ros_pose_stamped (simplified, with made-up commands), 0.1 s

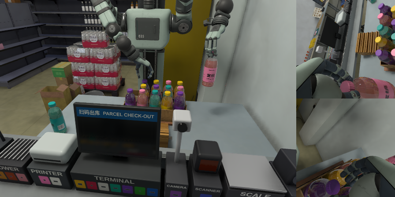R 368 11 132, 0 0 -100, -33 95 0, 37, tips 12 14 105, 18 63 105, 3 64 105, -10 62 102. L 439 321 280, 8 17 -98, -82 58 3, 18, tips 14 -24 104, 17 -53 105, 3 -56 105, -11 -49 102. Base. Camera 1199 130 468, -86 -10 -49, -12 99 0
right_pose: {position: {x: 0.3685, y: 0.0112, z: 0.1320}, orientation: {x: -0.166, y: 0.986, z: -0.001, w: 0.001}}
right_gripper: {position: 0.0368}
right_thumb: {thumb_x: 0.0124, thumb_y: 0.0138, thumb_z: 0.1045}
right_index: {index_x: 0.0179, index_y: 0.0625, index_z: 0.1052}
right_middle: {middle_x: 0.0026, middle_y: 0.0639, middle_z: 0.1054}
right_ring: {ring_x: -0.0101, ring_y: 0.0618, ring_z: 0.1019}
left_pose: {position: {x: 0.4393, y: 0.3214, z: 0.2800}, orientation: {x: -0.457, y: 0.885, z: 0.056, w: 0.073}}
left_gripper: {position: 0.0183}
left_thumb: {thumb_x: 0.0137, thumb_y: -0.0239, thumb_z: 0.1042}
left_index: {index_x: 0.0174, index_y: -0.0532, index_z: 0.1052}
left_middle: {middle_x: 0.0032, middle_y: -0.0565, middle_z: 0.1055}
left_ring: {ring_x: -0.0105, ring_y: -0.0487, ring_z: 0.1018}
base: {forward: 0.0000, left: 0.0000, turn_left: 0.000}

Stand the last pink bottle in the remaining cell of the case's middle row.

right_pose: {position: {x: 0.3898, y: -0.0161, z: 0.1525}, orientation: {x: -0.118, y: 0.993, z: -0.001, w: 0.000}}
right_gripper: {position: 0.0364}
right_thumb: {thumb_x: 0.0122, thumb_y: 0.0143, thumb_z: 0.1045}
right_index: {index_x: 0.0179, index_y: 0.0623, index_z: 0.1051}
right_middle: {middle_x: 0.0035, middle_y: 0.0639, middle_z: 0.1054}
right_ring: {ring_x: -0.0100, ring_y: 0.0631, ring_z: 0.1018}
left_pose: {position: {x: 0.4505, y: 0.2674, z: 0.2862}, orientation: {x: -0.385, y: 0.917, z: 0.062, w: 0.080}}
left_gripper: {position: 0.0035}
left_thumb: {thumb_x: 0.0136, thumb_y: -0.0399, thumb_z: 0.0992}
left_index: {index_x: 0.0169, index_y: -0.0432, index_z: 0.1021}
left_middle: {middle_x: 0.0036, middle_y: -0.0503, middle_z: 0.1035}
left_ring: {ring_x: -0.0106, ring_y: -0.0495, ring_z: 0.1018}
base: {forward: -0.0001, left: 0.0000, turn_left: 0.000}
